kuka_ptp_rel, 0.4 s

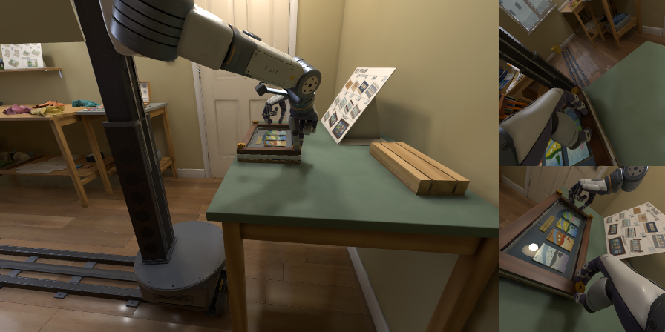R joints 35 57 -61 95 88 -45 -47, 479 -240 861, 0 0 -100, 39 92 1, 16, tips 11 31 124, 25 60 125, 6 63 125, -10 42 56, -22 41 52. L joints 68 16 -99 64 99 -96 -143, 471 112 859, 1 0 -100, 98 -21 1, 29, tips 14 -25 124, 23 -66 125, 7 -72 125, -10 -40 66, -21 -39 60. Torso joints 809. Base. Camera 303 -887 1078, 4 92 -40, 100 -6 -3

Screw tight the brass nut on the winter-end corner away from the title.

R: PTP_REL {A1 -4.12, A2 2.27, A3 0.57, A4 7.67, A5 -24.47, A6 7.25, A7 38.21}
R: GRIP(1.1)
R: SET_thumb({thumb_x 1.1, thumb_y 0.0, thumb_z 0.1})
R: SET_ring({ring_x 0.1, ring_y 1.0, ring_z -0.5})
L: PTP_REL {A1 0.00, A2 -0.09, A3 0.00, A4 -0.13, A5 0.01, A6 -0.03, A7 -0.02}
L: GRIP(26.5)
L: SET_thumb({thumb_x 0.6, thumb_y 0.9, thumb_z 0.2})
L: SET_index({index_x 0.0, index_y -4.1, index_z 1.2})
L: SET_middle({middle_x -1.0, middle_y 1.1, middle_z 0.5})
